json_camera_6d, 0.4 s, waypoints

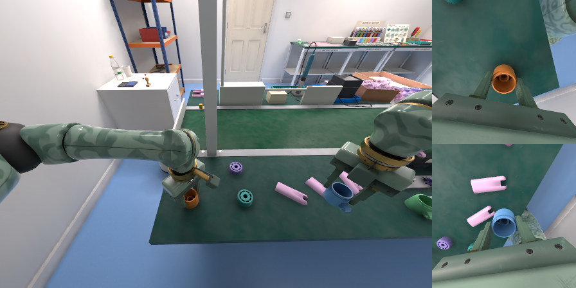R 319 120 367, -1 75 66, 62 52 -59, 48. L -82 162 449, 0 75 67, -63 52 -58, 49. Base. Head 0 42. Camera 455, 0 -74 -67
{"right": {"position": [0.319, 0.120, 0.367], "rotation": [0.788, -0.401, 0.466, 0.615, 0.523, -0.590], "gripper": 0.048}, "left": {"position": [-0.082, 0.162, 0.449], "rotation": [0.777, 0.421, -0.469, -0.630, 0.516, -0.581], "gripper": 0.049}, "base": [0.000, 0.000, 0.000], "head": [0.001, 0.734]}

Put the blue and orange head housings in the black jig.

{"right": {"position": [0.319, 0.120, 0.367], "rotation": [0.788, -0.402, 0.467, 0.616, 0.524, -0.588], "gripper": 0.040}, "left": {"position": [-0.075, 0.145, 0.431], "rotation": [0.830, 0.372, -0.415, -0.558, 0.551, -0.621], "gripper": 0.040}, "base": [0.000, 0.000, 0.000], "head": [0.003, 0.733]}
